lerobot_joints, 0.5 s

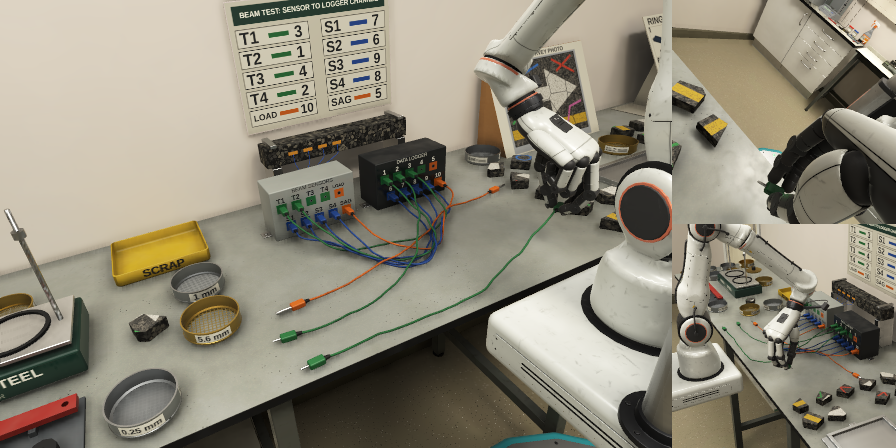R joints 11 6 127 -48 97 131, 339 -146 99, 1 -3 -100, -95 -31 0, 9, tips 21 51 176, 34 80 178, 9 81 177, -15 60 80, -31 59 73. Torso joints 468. Base. Camera -204 583 539, 80 -35 -49, -44 -89 -9
{"j1.pos": 11.0, "j2.pos": 5.6, "j3.pos": 126.8, "j4.pos": -48.0, "j5.pos": 96.8, "j6.pos": 130.6, "grip.pos": 6, "thumb_x.pos": 21.2, "thumb_y.pos": 50.7, "thumb_z.pos": 176.4, "index_x.pos": 34.3, "index_y.pos": 80.3, "index_z.pos": 177.8, "middle_x.pos": 9.0, "middle_y.pos": 81.0, "middle_z.pos": 177.4, "ring_x.pos": -14.5, "ring_y.pos": 59.8, "ring_z.pos": 80.1, "little_x.pos": -31.0, "little_y.pos": 59.2, "little_z.pos": 72.5, "t1.pos": 468.4, "forward.pos": 0.0, "left.pos": 0.0, "turn_left.pos": 0.0}

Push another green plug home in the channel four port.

{"j1.pos": 2.1, "j2.pos": 8.5, "j3.pos": 119.7, "j4.pos": -54.0, "j5.pos": 97.0, "j6.pos": 120.6, "grip.pos": 0, "thumb_x.pos": 24.3, "thumb_y.pos": 80.3, "thumb_z.pos": 165.4, "index_x.pos": 31.3, "index_y.pos": 66.6, "index_z.pos": 172.7, "middle_x.pos": 7.7, "middle_y.pos": 68.3, "middle_z.pos": 170.9, "ring_x.pos": -14.9, "ring_y.pos": 60.7, "ring_z.pos": 79.5, "little_x.pos": -30.4, "little_y.pos": 59.2, "little_z.pos": 72.3, "t1.pos": 468.4, "forward.pos": -0.1, "left.pos": -0.1, "turn_left.pos": 0.0}
